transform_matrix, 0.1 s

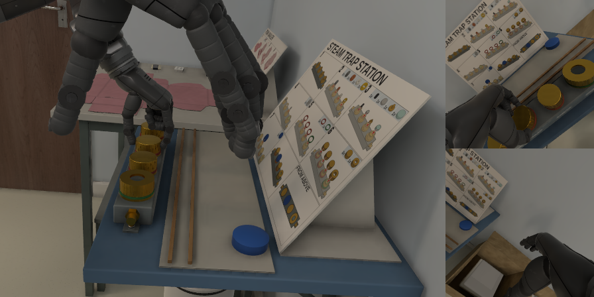R 473 -340 282, 0 0 -100, 100 0 0, 96, tips 15 -12 123, 21 106 124, 4 106 125, -13 107 122, -28 104 102. L 458 128 61, -1 0 -100, -99 17 1, 29, tips 15 -16 124, 15 -75 125, 6 -44 74, -10 -40 66, -21 -39 60. Base. Camera 478 -603 386, 15 90 -41, 99 -12 11
right matrix: 0.000 1.000 -0.003 0.473 1.000 0.000 0.001 -0.340 0.001 -0.003 -1.000 0.282; gripper: 0.096; thumb: 0.015 -0.012 0.123; index: 0.021 0.106 0.124; middle: 0.004 0.106 0.125; ring: -0.013 0.107 0.122; little: -0.028 0.104 0.102
left matrix: -0.167 -0.986 -0.007 0.458 -0.986 0.167 -0.001 0.128 0.002 0.006 -1.000 0.061; gripper: 0.029; thumb: 0.015 -0.016 0.124; index: 0.015 -0.075 0.125; middle: 0.006 -0.044 0.074; ring: -0.010 -0.040 0.066; little: -0.021 -0.039 0.060
base: 0.000 0.000 0.000

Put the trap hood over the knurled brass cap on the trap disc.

right matrix: 0.000 1.000 -0.001 0.473 1.000 0.000 0.001 -0.340 0.001 -0.001 -1.000 0.282
left matrix: -0.189 -0.982 -0.008 0.458 -0.982 0.189 0.000 0.128 0.002 0.008 -1.000 0.061; gripper: 0.013; thumb: 0.016 -0.023 0.124; index: 0.016 -0.068 0.124; middle: 0.006 -0.044 0.073; ring: -0.010 -0.041 0.066; little: -0.021 -0.039 0.059
